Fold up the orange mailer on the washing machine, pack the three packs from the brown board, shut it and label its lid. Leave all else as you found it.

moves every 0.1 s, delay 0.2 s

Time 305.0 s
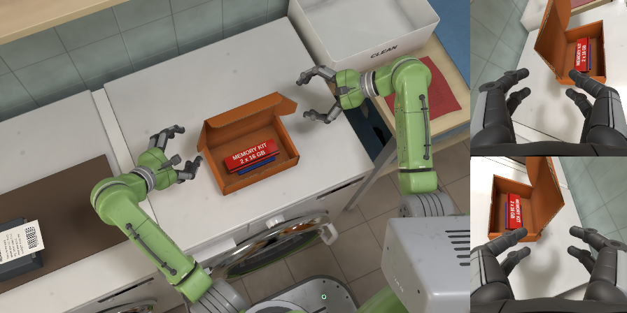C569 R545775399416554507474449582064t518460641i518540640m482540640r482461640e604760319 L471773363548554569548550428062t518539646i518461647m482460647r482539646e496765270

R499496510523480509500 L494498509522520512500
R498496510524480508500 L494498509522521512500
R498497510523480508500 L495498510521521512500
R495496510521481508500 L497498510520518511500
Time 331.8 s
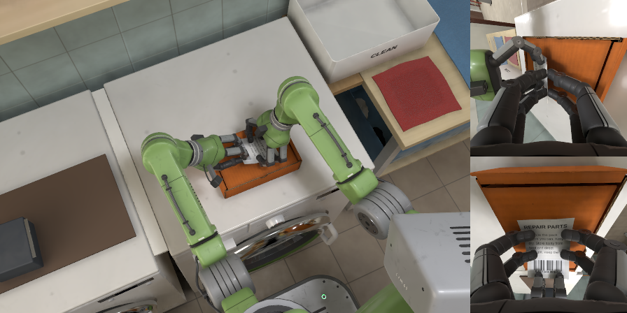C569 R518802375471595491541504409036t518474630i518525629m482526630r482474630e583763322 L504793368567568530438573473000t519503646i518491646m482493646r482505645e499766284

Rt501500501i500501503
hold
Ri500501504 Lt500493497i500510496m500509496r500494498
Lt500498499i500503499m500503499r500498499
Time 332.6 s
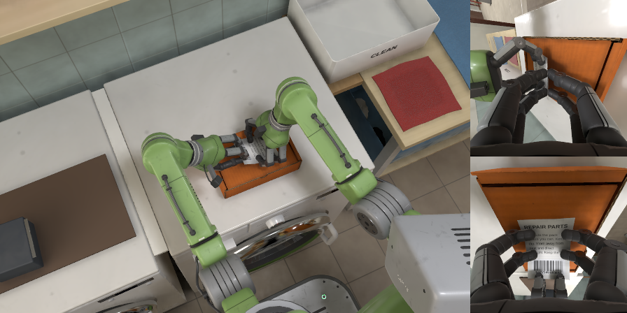C569 R518802375473596492541504409036t519474630i518526629m482526630r482474630e582763322 L504793368567569529437573472000t519504647i518491646m482492646r482506645e499766284

R501506499499500501500 L502500501499500503500t500507500i500494500m500494500r500507501
L502499501498500503500t500515499i500489500m500489500r500515501
L502499501498500503500t500522498i500484500m500484500r500523500
Rt499499501 L502500501498500503500t500526497i500481500m500481500r500530499
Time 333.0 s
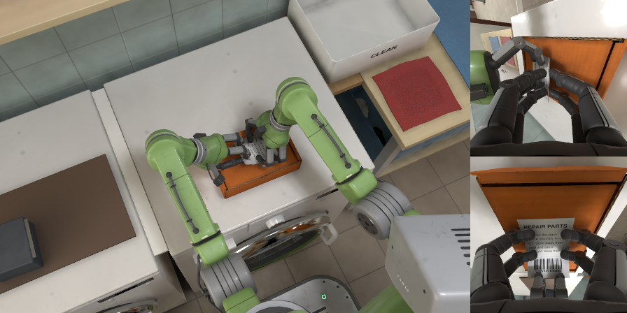C569 R518802375472596492541504409035t519474630i518525630m482526630r482474630e582763322 L504793368564572528434570471004t519508647i518488646m482489646r482508645e499765284

Ri500503504 L502500500499500504500t500524497i500484500m500484500r500530499
L501499500499500504500t500519497i500491500m500491500r500524499
L500498499498500504500i500497500r500516499
Ri500505504 Lt500500501i500506499m500506499r500498500
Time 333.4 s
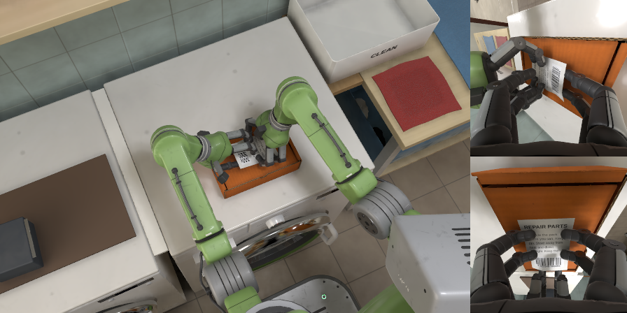C569 R517802375472596492540504409034t518474631i518525630m482526630r482474630e582763323 L506793369560575527431566470049t518534645i518470647m482471646r482535645e501765285

Ri500505505 L497499499499500503500t500489502i500512498m500512498r500486500
L496499499t500483501i500515497m500514497r500480499
Ri500506505 L497499498t500487500r500483499
Rt500498502 L496499498t500499502i500491502m500490502r500500502
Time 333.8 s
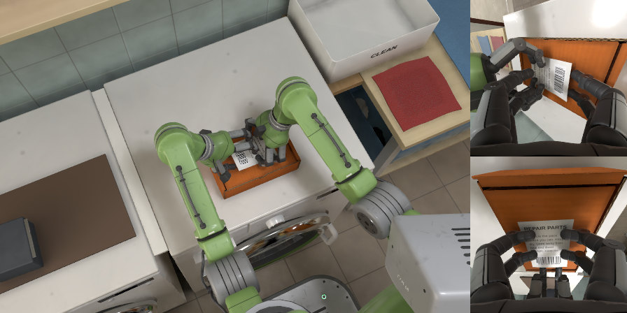C569 R517802375472596492541504409034t518474631i518524630m482526630r482474630e582763323 L506793369557578525429563468053t518540645i518471646m482472646r482540645e501764285

Ri500507505 L495499498r500506502
Rt501498502 L496499498
L498500499t500501500
Rt501498501i500508504
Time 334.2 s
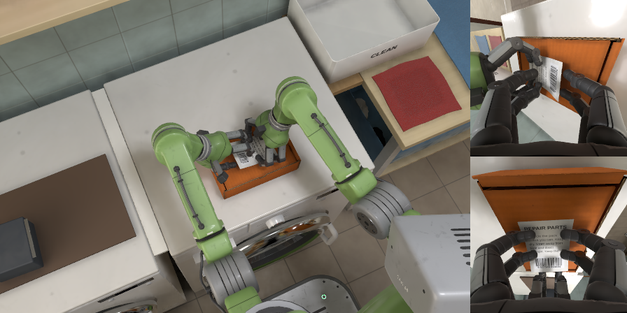C569 R517802375472596492541504409034t518474631i518524630m482526630r482474630e582763323 L504793368557578526428562468043t518532647i518472646m482472646r482530646e500764285

R502507498
hold
Ri500509505
hold
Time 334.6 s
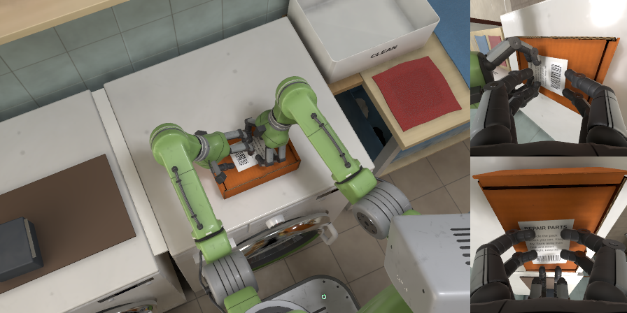C569 R517802375472596492541504409035t519474631i518525630m482526630r482474630e582763323 L503793368557578525428562468049t518533647i518467647m482467647r482533646e500764285

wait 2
Ri500510505
Rt499498501
hold
Ri500511505
hold
L498500499t500494500i500506500m500506500r500495500
L493500496500500499500t500489500i500512500m500511500r500489500
Ri500512505 L486499493501500497500t500497499i500505499m500505499r500496499
L478499490502500495500t500494499i500510498m500510498r500490498
L474499488503500494500t500497500i500503500m500503500r500497500
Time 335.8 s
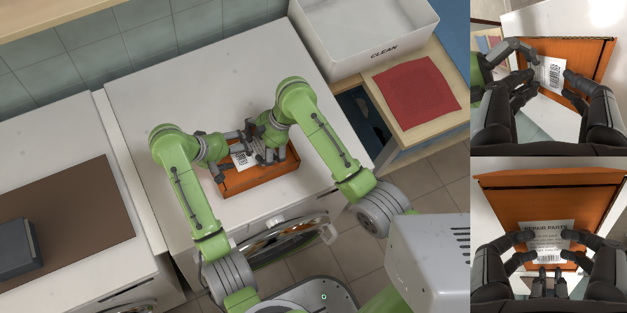C569 R517802375472596492541504409035t518474631i518525630m482526630r482474630e582763323 L502793367557578525429563468040t518528647i518472647m482472647r482529647e500764285

L472500487503500494500i500503501m500504501r500497501
R502506497500500499500i500512505 L475503489502500495500t500501501i500499501m500499501r500502501
R502506498501500496500t501499501 L482507492501500496500t500497499i500506499m500506499r500495499
R502506498503500494500i500512505 L490513495t500499500i500501500m500501500r500498500
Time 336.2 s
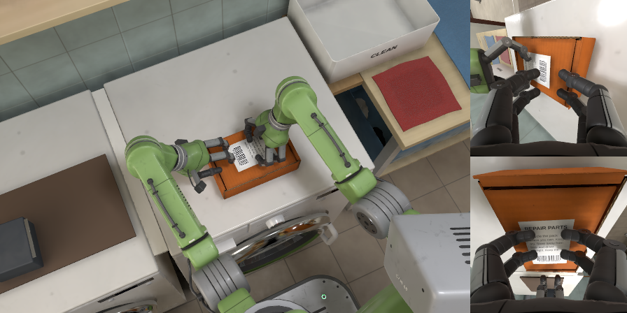C569 R517802375472596492541504409036t518474631i518525630m482526630r482474630e582763323 L492793363563572528434569471028t518522646i518478646m482478646r482523646e495763283

R502506498504501491500i500512505 L497516498t500497499i500505499m500505499r500496499
R502506498504501490500t500499501 L502516500t500494499i500508498m500508498r500492498
R502506498504500490500t500500501 L505512501t500500501i500498500m500498500r500501500
R502506497504500491500i500510505 L505508501501500500500m500496501r500502501
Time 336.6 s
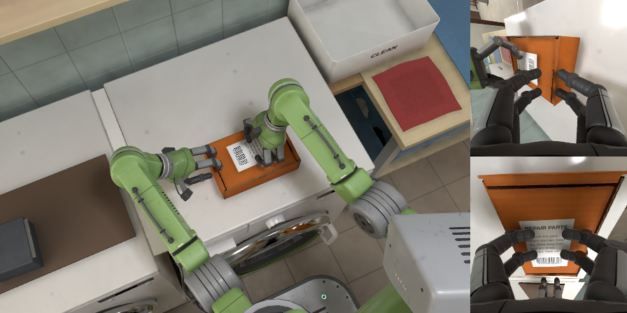C569 R517802375481598496541504409038t519473631i518527631m482526630r482474630e579762322 L486798361566569529437572472024t518521646i518481646m482481646r482520646e492764282

R500506497503500492500i500509505 L505504501t500503501
R497505496502500495500i500508505
R493505494501501497500 L502500500
R489505492t500501499i500506504
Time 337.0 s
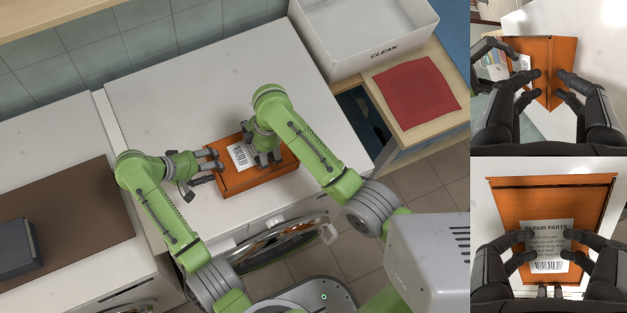C569 R517803375495600502541504409040t519473632i518529631m482526630r482474630e575760322 L488802361566569529437572472024t518520647i518480646m482480646r482520646e493766282

R488505492i500505504
R487505492i500507503m500499500r500501500
R487505493500500501500t500503499i500499500m500495499r500505499
R488505493t500505498i500493498m500491497r500509497
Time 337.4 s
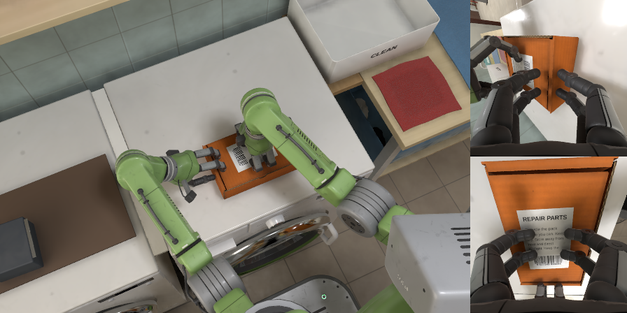C569 R514803373498600503541503409040t519474631i518530632m482526630r482474630e572758322 L488802361566569529437572472026t518521647i518479646m482479647r482521646e493766282

R488504493501500500500t500507497i500490496m500490496r500510496
R490503494t500498500i500497500m500504501r500496501
R493502495t500495502i500500502
R496501496t499492503i500503503r500492503
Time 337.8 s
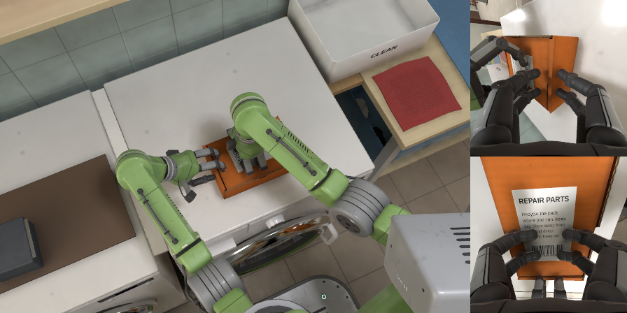C569 R508804371499600503541503409031t519479629i518525629m482519628r482481628e569757322 L488802362566569529437572472026t518521647i518479646m482479647r482521646e493766282

Rt499494502i500503503m500506502r500495502
Rr500496502
Rt500497502i500503503m500504502
Ri500504503
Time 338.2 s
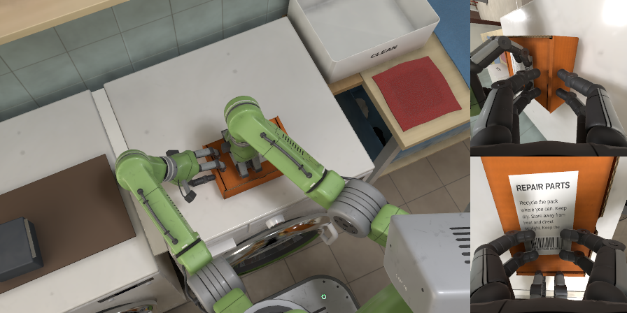C569 R506804369499600504541504409034t518474630i518524630m482524630r482475630e567757322 L488802361566569529437572472026t518521647i518479646m482479647r482521646e493766282

R502500499i500504502m500503502r500497501 L500499499
R503496500t500499501i500504502 L496497497
R506488501499500502500i500504501r500499500 L491494495
R511477504498500505500t500502499i500501500m500500499r500501500 L486490493
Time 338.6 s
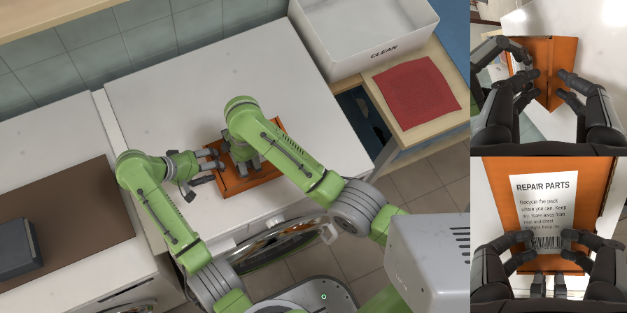C569 R506803369499600504541504409038t518471632i518526631m482527631r482473631e567757322 L488802361566569529437572472026t518521647i518479646m482479647r482521646e493766282

R521470507496500508500t500503499i500499499m500498499 L483487491
R531467512495500511500i500498499 L480484489500500499500
R538471515494499512500i500498499 L478482489501500498500
R542478518494499512500 L476480489501500497500
